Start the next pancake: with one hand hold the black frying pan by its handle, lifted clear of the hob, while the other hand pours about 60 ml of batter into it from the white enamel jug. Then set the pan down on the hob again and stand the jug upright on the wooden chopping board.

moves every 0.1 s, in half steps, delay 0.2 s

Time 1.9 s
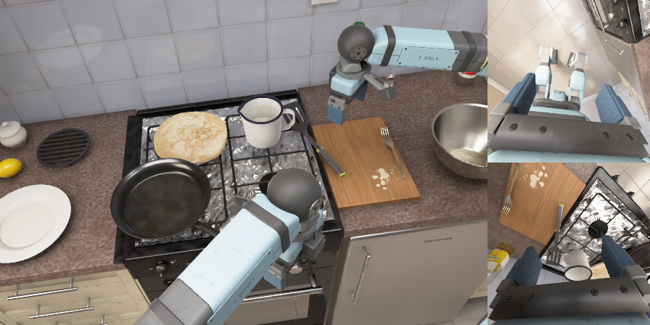C548 R551675444500600500438500422094e649643436 L509664338500600500562500578094e446630262

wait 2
R495502497500500502500
R487504493496502507500
R480506487491504510500
R475508484489506514500e500500500
R466510478488506518500e500498500
R459510472485508521500e496500501
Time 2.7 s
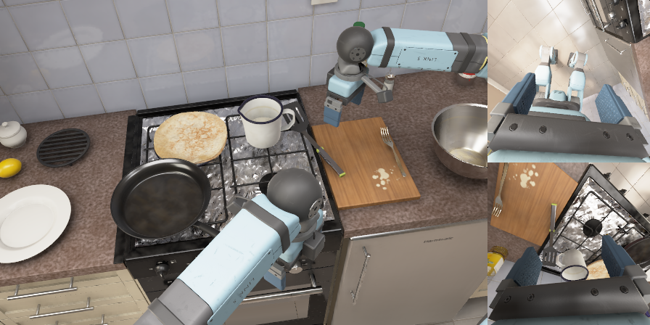C548 R546676442492600495436491424094e649644436 L509664338500600500562500578094e446630262

R454508469480512524500e496502501
R448506468475516527500e496504501
R442502464473518531500e496504501
R439496464468520532500e498504502
R437490463464524533500e491504502
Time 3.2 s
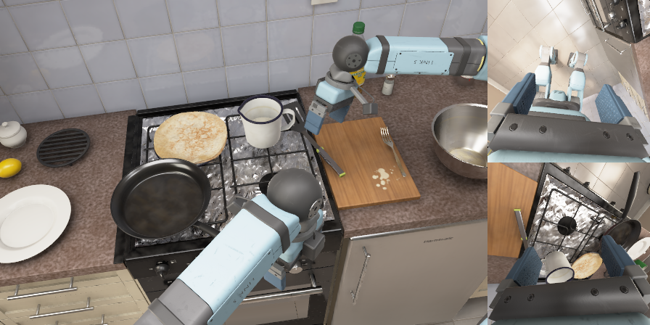C548 R533678433467592478433461437094e647644437 L509664338500600500562500578094e446630262

R434486467462530532500e491506502
R432480472458534533500e491508502
R433474479453536535500e491506502
R437470490449540534500e491508502
R440468501448544531500e491508502
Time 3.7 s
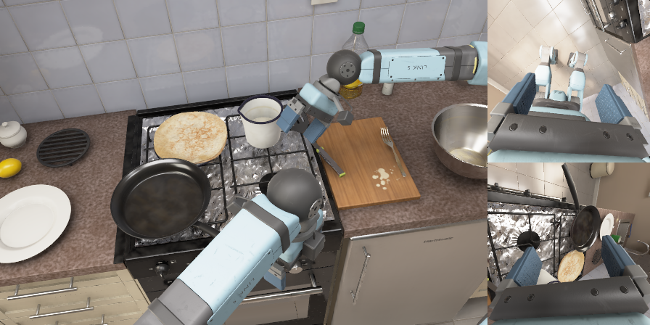C548 R514673424433564462439423480094e645645437 L509664338500600500562500578094e446630262

R444468514446548529500e491508502
R449470527442550528500e489504502
R458476542443552526500e491508502
R467484554443554524500e491510502
R478492563444556522500
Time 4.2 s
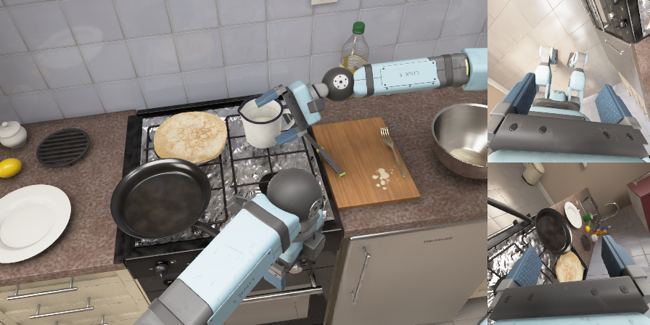C548 R499665430406524477468417546094e643647438 L509664338500600500562500578094e446630262

R488504571444558520500
R497514575447558519500
R509528576449558515500
R520536576452560514500
R531544573455560510500
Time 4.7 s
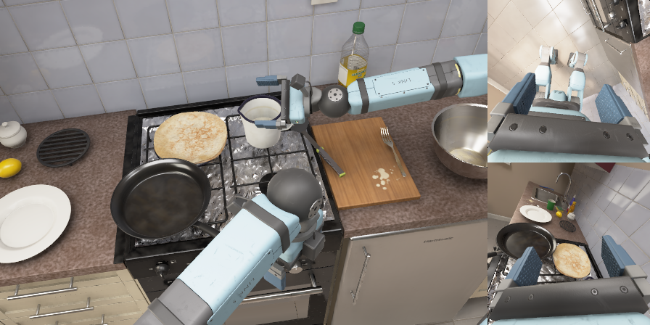C548 R497667449403506524518452586094e640649438 L509664338500600500562500578094e446630262

R538550566459556509500
R544554559464554506500e496504501
R550554550468554505500e494498501
R552552541470552504500
R552550532475548501500
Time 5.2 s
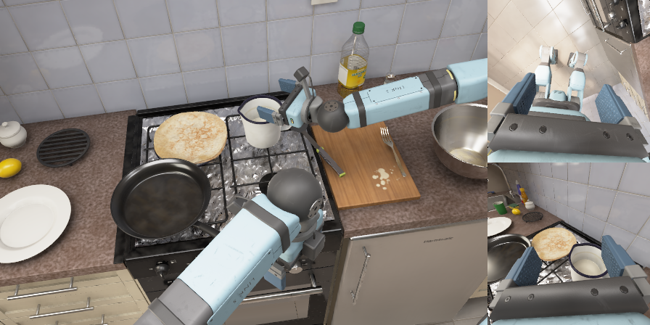C548 R508681466427516567566488574094e638651439 L509664338500600500562500578094e446631262

R552548526480542499500e496502501
R549544519484538498500e496502501
R544536514486534499500e494500501
R539532509488528497500
R532522505492522498500
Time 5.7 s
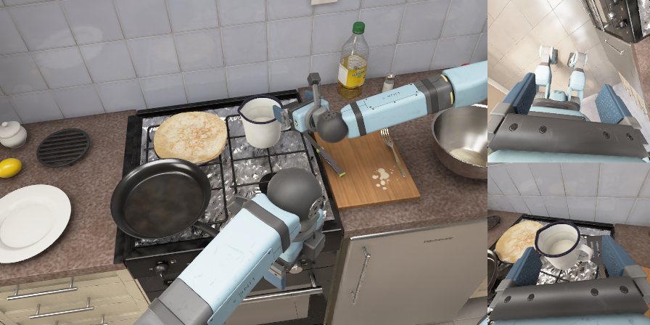C548 R521694473458531585589499545094e637652439 L509664338500600500562500578094e446630262

R524518503494518499500
R516512502496512499500
R508506500
R504502501498502500500
hold
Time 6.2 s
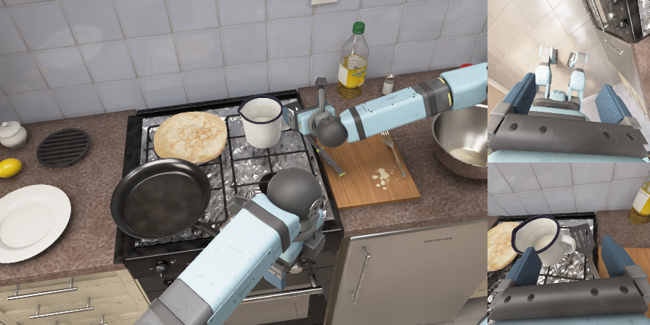C548 R527698474470535589595500532094e637653439 L509664338500600500562500578094e446630262

hold
R498510502504500501491 L495506505503500497500
R497526505510502502466 L487514511508498494496
R495548511518504504500 L473526520513496489500
R492564517523506507460e460530503 L463538528520496482493
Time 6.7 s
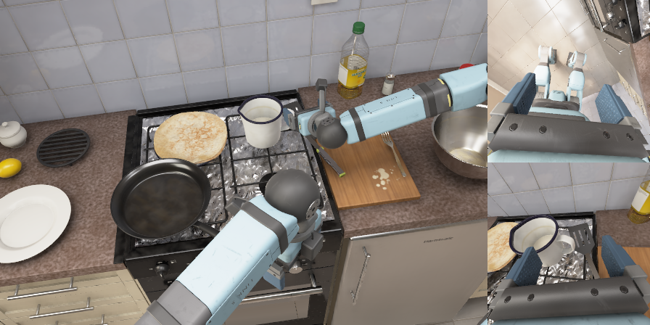C548 R527701474471533590595500530091e635655439 L508665339502600503562496579094e445633261

R492572519525506508466 L455544535523496479500
R490566524523506505480 L451546536526494477497
R490548535516504504500 L452548538526494475500
R488526542508502502500 L452548538526494477497
R487512546504500501500 L453546536528494478500
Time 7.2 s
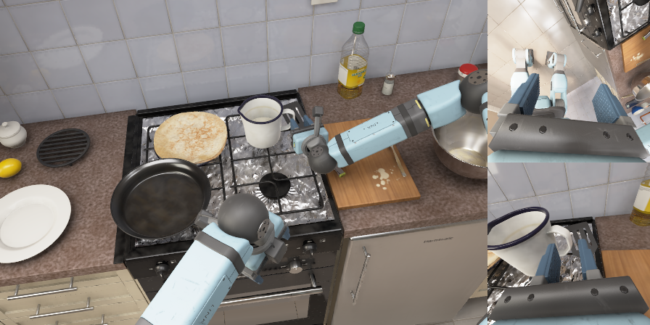C548 R525718481475512596597500525031e624664439 L496677349522594525554467577084e439651251

R490506545 L453544536528494476497
R492504535 L452546538526494477500e495568466
R492504527 L452544538526494477497e500564473
R495502515 L453544536526494477500
R499500504 L451544536526494477496
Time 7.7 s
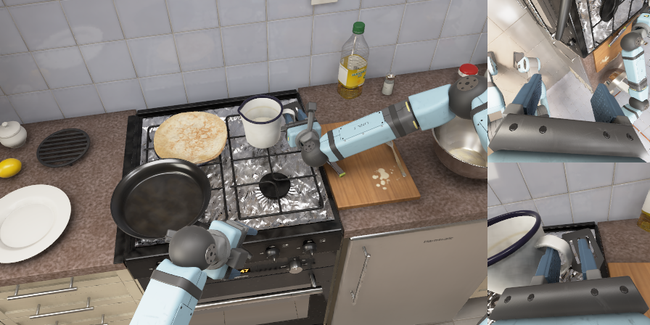C548 R522720492475510596597500525031e620666439 L482690360540578549539438568075e437671242

L451544536528494476500
L451544536528494476497
L450544538526494477500
L450542538526494477497
L451542536526492477500
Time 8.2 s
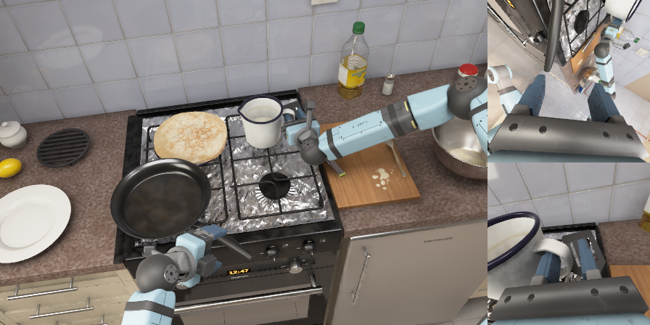C548 R522720493475510596597500525031e620666439 L468702370552552568519416550068e441692240

L451544534526492477500
L453544535528494476500
L461546534526494477500
L479552530523494479500
L497552524523494481497
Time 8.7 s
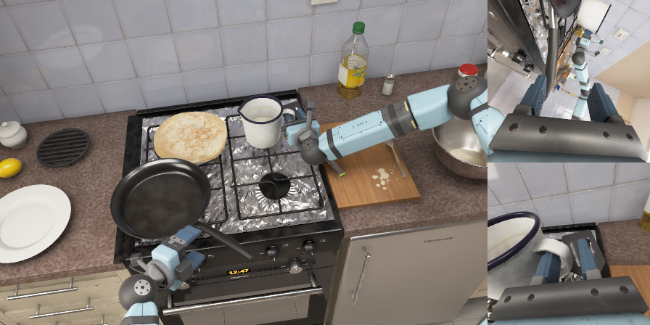C548 R522720493475510596597500525031e620666439 L455715380556521580495404528065e453714246

L507542516516496485500
L506526510508498492500
L503510505505498497500
L502502500
hold
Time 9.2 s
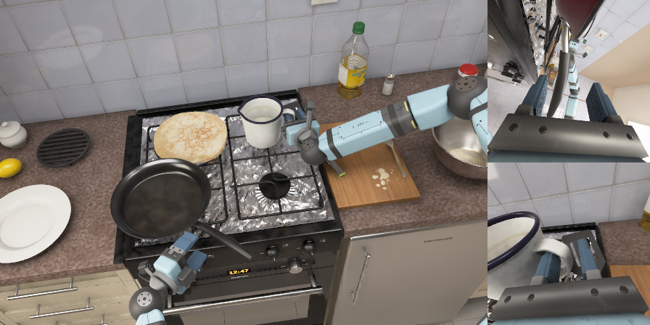C548 R522720493475510596597500525031e620666439 L455724384554503584483403515062e463725250

hold
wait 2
R500500500500500500469 L506502510500502500497
L514506522500502500493
L523512536
L528514547500498500495
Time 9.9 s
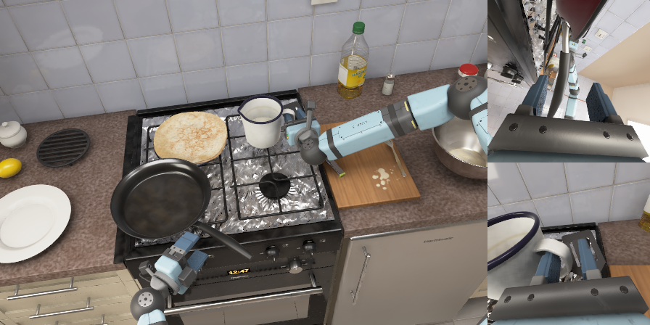C548 R522720493475510596597500525030e620666439 L456725385555503584483403515062e464725253

L532508548
L529504544
L523502534
L515500524
L508500512
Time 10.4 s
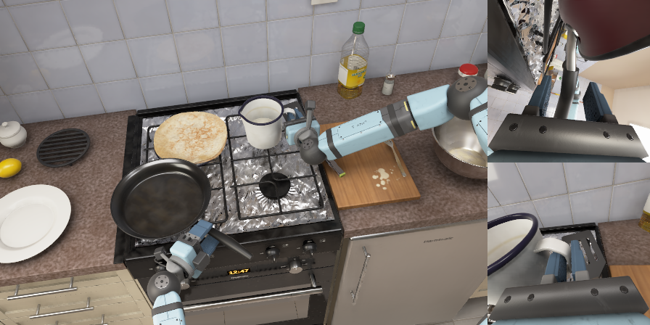C548 R522720493476510596597501525011e620666439 L464727398554503584483403514051e469725263

hold
hold
L500502500500500500460
L500502500500500500460
L500500500500500500460
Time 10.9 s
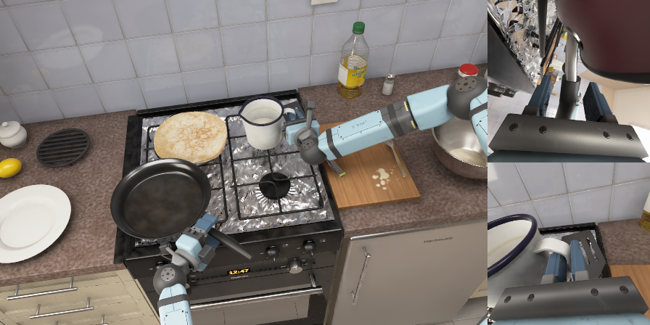C548 R522720493476510596597501525011e620666439 L465727400554503584483403514051e469725265

L500498500500500500476
R500500498
R500490498e502486500 L500490500
R500474498 L500478500502500502500
R501452494 L500466500505500505500
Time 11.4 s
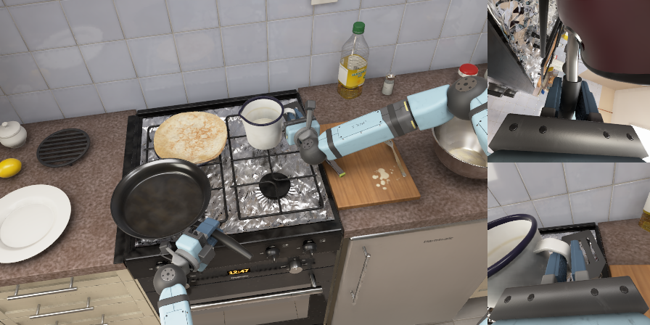C548 R522720493475510596597501525011e620665439 L465727400554503584483403514024e469724265

R503432488499500504500 L500454498e482488496
R506412483 L502444498
R506404475e529460500 L510440500508502510500e490490500
R496402470502498500500e518458500 L527454508e494488507
R483408467505496497500e504466499 L543468518508500508500
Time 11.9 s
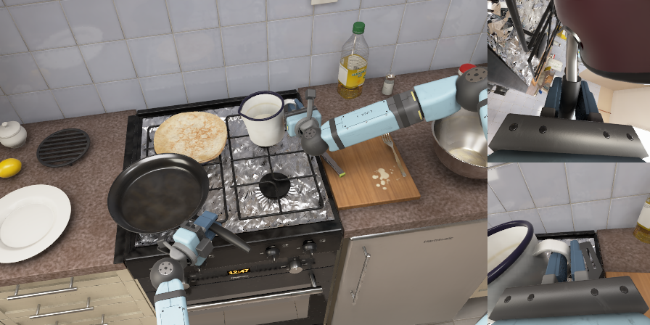C548 R522704490475511596597498525010e626657439 L465718400554503584483403515024e465721264

R463422465508490492500e484470498 L552484522
R443438462509486486500e468470497 L552494522
R432454464510486484500e454476496 L540496515
R430464466512484484500e450480495 L525496508
R432466466512484484500e450478493 L514494503
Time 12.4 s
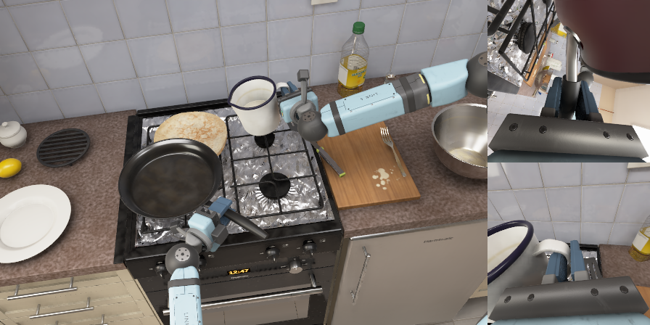C548 R512684481468509594593485533010e621648439 L477713406554503584485402513024e467720268

R434468467512484482500e451478491
R432468466510484482500e451476489
R431468468510484482500
R432468466510484482500
R434468467510484482500 L502496498505500507500
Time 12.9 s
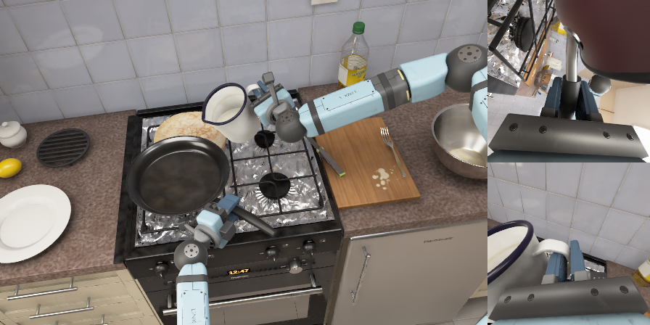C548 R492676472456506589582462543010e607641436 L480712407554503584485402513024e468720269

R436470467510484482500
R439472470510486484500
R454476477507490487500
R473484484504492493500
R492490492502496498500
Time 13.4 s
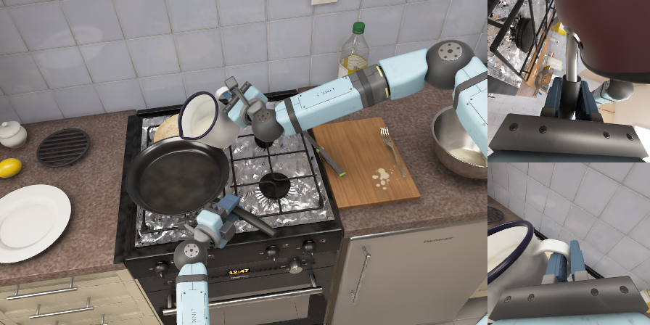C548 R474669464445507583566442548010e595636431 L480713407554503584486402513024e468720269

R501494496
hold
hold
hold
hold
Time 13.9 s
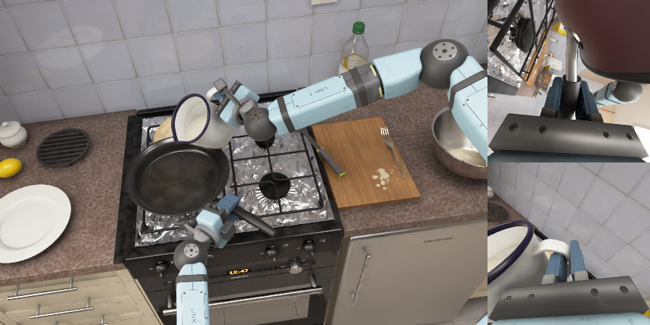C548 R471669463443507582563439549010e594635431 L480713407554503584486402513024e468720269

R505492497e502492498 L503492497
R505492495
R503492495497500503500 L503492497
L503494497
R502494498500500502500
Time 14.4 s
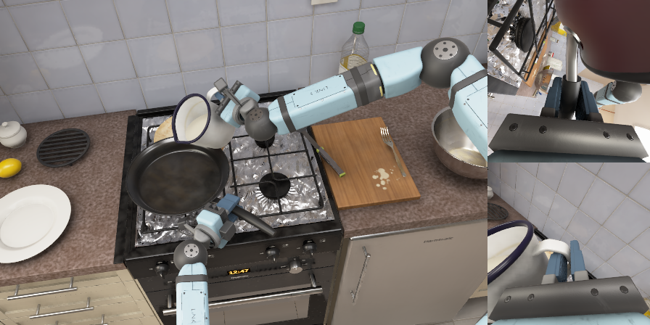C548 R472668463443507582563440549010e594634431 L480712406554503584486402513024e467720268

hold
R501494496
R501494494502500500500
R497494493505500497500
R496494491506500493500
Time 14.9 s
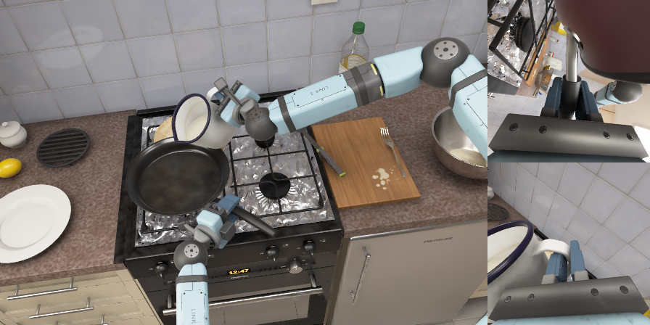C548 R472668463443507582563440549010e594634431 L480712406554503584486402513024e467720268

R494492488508500492500
R491492486510500490500
R487492485511500486500
R487490485512500484500
R489488485511500486500
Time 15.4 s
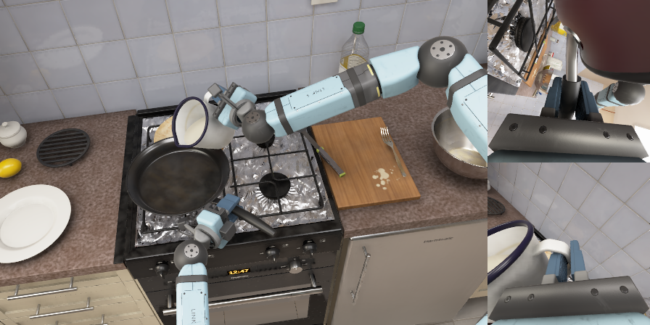C548 R470668460444505582556429543010e590632428 L480712406554503584486402513024e467720268

R489486485511500488500
R491484488510500490500
R492486488508498494500e493498496
R496490491505498495500e498508502
R499492496503500497500e499512504
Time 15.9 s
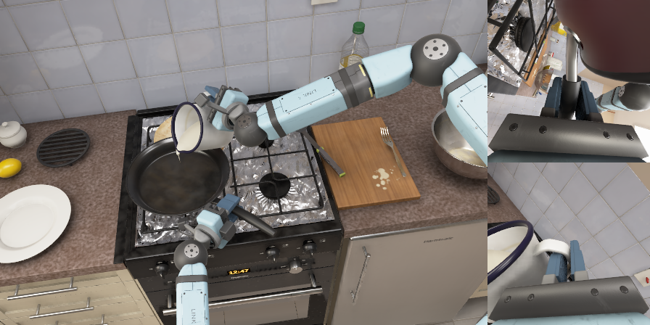C548 R466665457444504583546418535010e586629426 L480712406554503584486402513024e467720268

Re499510504
hold
hold
hold
hold
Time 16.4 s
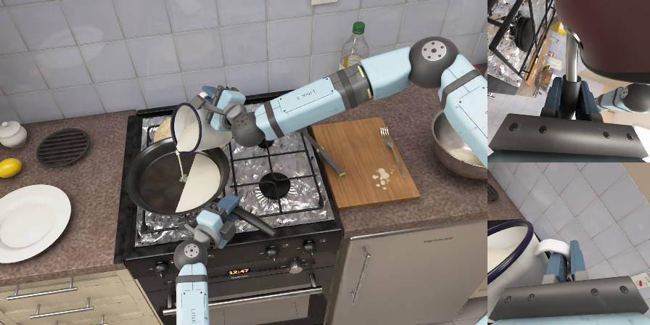C548 R465665457444504583543416533010e586631427 L480712406554503584486402513024e467720268

hold
hold
hold
hold
hold
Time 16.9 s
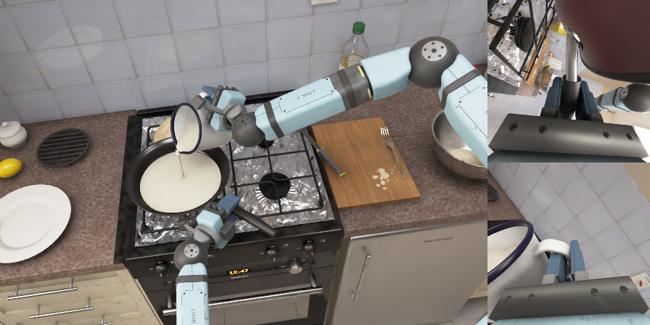C548 R465665457444504583543416533010e586631426 L480712406554503584485402513024e467720268

hold
hold
hold
hold
hold
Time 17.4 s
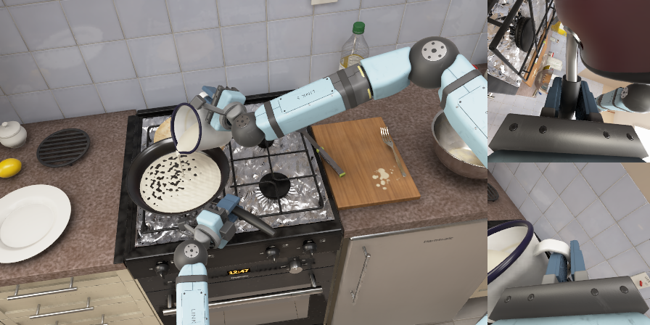C548 R465665457444504583543416533010e586631426 L480712406554503584485402513024e467720268

hold
hold
hold
hold
hold
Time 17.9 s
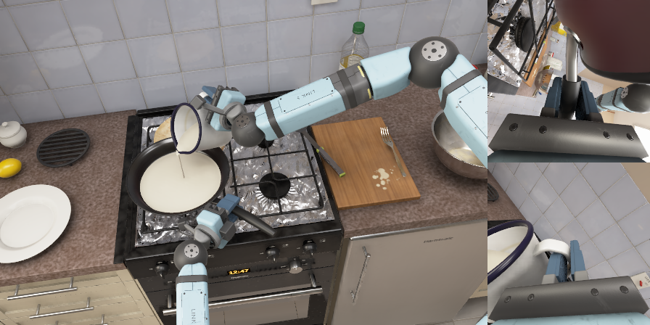C548 R465665457444504583543416533010e586631426 L480712406554503584485402513024e467720268

hold
hold
L502494498507500506500
hold
hold
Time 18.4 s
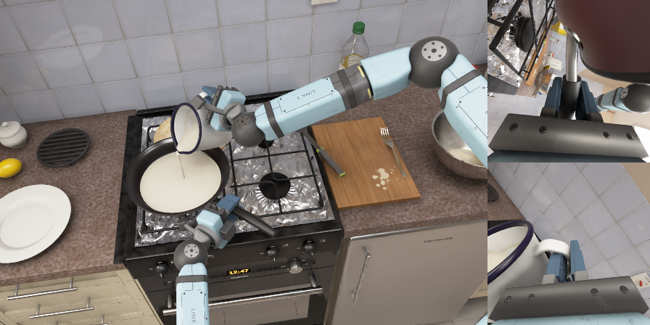C548 R465665457444504583543416533010e586631427 L480712406554503584485402513024e468720268

hold
hold
hold
hold
hold
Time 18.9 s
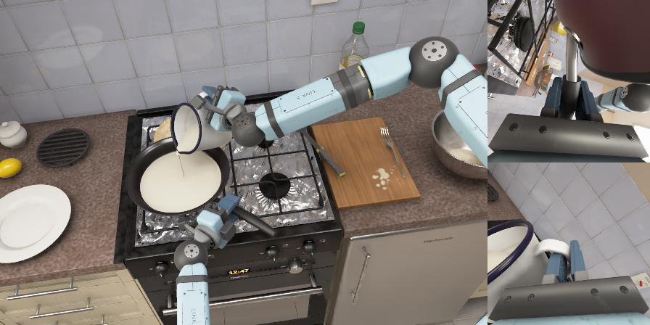C548 R465665457444504583543416533010e586631427 L480712406554502584485402512024e468720268

hold
hold
hold
hold
hold
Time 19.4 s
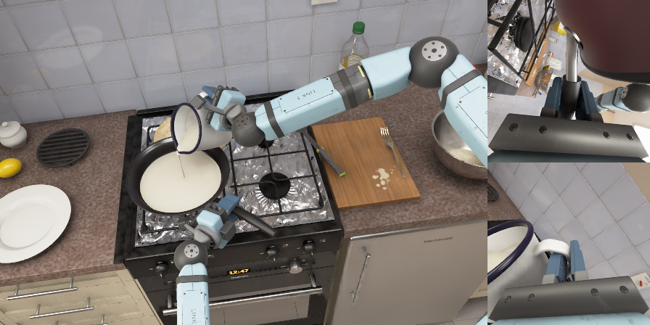C548 R465665457444504583543416533010e586631427 L480712406554503584485402512024e468720268

R504496499497500503500
R506498501494500507500
R511502505491500514500
R517506508487500520500
R520510511483500523500
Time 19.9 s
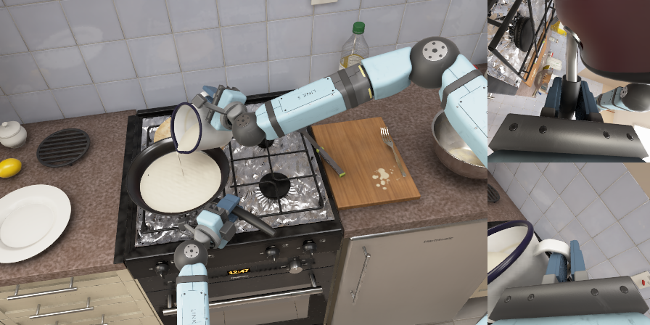C548 R466665457444505583546419536010e587632428 L480712406554502584485402512024e468720268

R522508513482500525500
R522508513482500527500
R522508511480500526500
R528508512480502526500 L495494495
R540508515482504527500 L488494491
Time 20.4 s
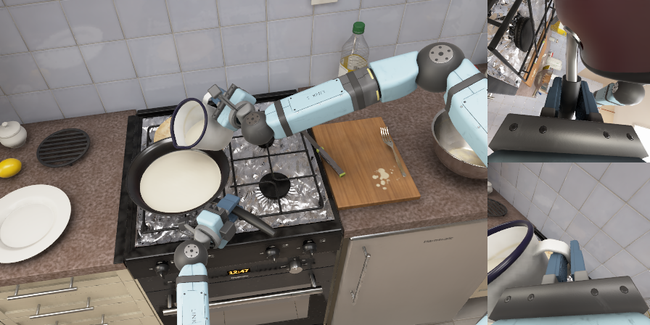C548 R471669461443506582563439548010e594639432 L480712406554503584485402512024e468720268

R565508521484510527500 L475494484
R587510522486514526500 L466496480
R599506523488518524500e576512517 L452500475
R603508523488520524500 L449506472
R605508524488520524500 L462522479
